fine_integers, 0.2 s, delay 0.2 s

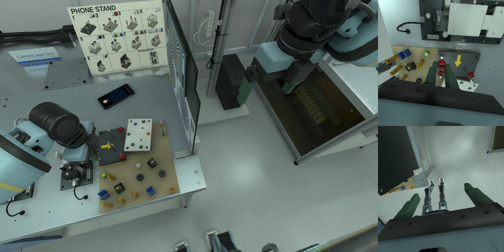R 393 -178 349, 0 0 -100, 0 -100 0, 110. L 476 292 98, 0 0 -100, 97 -22 0, 19. Base. Camera 195 80 655, 46 -18 -87, -30 -95 4
39269,-17833,34906,-31413,-4,-12,11000,47598,29180,9782,24542,19562,-32,1879,0,0,0

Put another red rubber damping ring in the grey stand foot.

39319,-17888,34873,-31413,0,1,11000,47645,29235,7008,24547,19568,33,1087,2,7,1
